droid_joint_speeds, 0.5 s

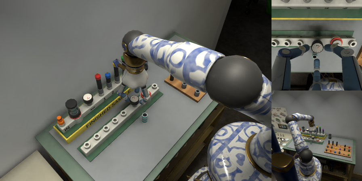R joints -62 47 -61 94 44 66 103, 516 183 105, 0 0 -100, -41 -91 -1, 45, tips 0 -30 147, 27 15 146, -27 16 146. Torso joints 526. Base. Camera 123 524 770, 48 -42 -77, -66 -75 -1

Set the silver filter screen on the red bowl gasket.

[0.04, -0.27, 0.25, 0.15, -0.30, -0.18, -1.12, 0.88, 0.000, 0.014, -0.005, -0.015, -0.009, -0.005, 0.017, -0.011, -0.007, 0.000, 0.000, 0.000, 0.000]
